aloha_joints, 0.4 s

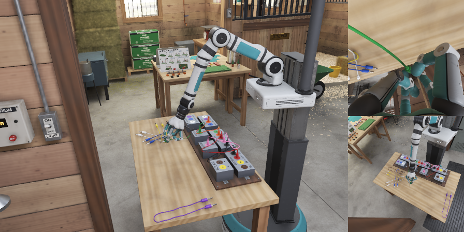R joints -5 54 105 -47 -12 23, 673 94 98, 48 19 -86, 73 46 51, 26, tips 0 28 100, 26 -8 108, 13 15 148, -11 11 147, -26 -8 108. Torso joints 882. Base. Camera 642 1468 891, -1 -91 -42, -100 3 -5
[-0.088, 0.935, 1.826, -0.822, -0.211, 0.401, 0.17, 0.000, 0.028, 0.100, 0.026, -0.008, 0.108, 0.013, 0.015, 0.148, -0.011, 0.011, 0.147, -0.026, -0.008, 0.108, 0.882, 0.000, 0.000, 0.000]

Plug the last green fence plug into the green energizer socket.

[-0.087, 0.917, 1.835, -0.855, -0.206, 0.432, 0.08, 0.000, 0.028, 0.100, 0.026, -0.008, 0.108, -0.001, 0.011, 0.143, 0.002, 0.010, 0.142, -0.026, -0.008, 0.108, 0.882, 0.000, 0.000, 0.000]
